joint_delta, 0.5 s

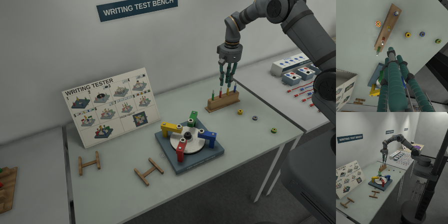R joints 21 -21 52 74 -17 63 3, 666 -53 188, 0 0 -100, -34 -94 0, 28. Torso joints 865. Base. Camera -19 559 786, 70 -28 -66, -43 -90 -7

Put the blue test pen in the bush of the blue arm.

R501611626254449647302500 B500500500
